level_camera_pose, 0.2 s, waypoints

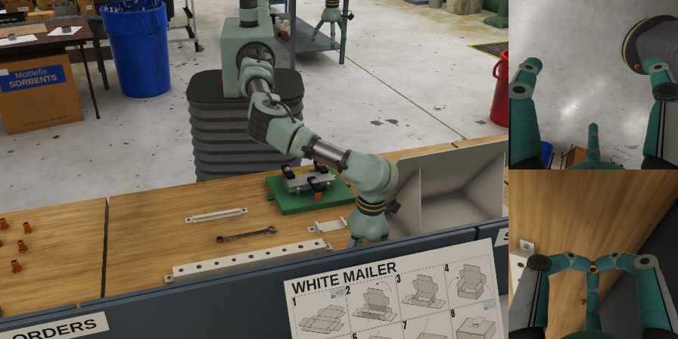R 237 736 792, -1 100 0, 9 0 -100, 8, tips 0 -12 131, 11 6 131, -11 6 131. L 327 553 2017, 0 100 0, -1 0 -100, 142, tips 0 82 147, 71 -41 147, -71 -41 147. Base. Camera 788, -2 52 86, 100 3 0
R559684448499600500509500400008t500500500i500500500m500500500 L582638754500600500499500400142t500500500i500500500m500500500 B500500500

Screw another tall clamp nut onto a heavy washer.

R554675453499600500509500400000t500504498i493497496m507496495
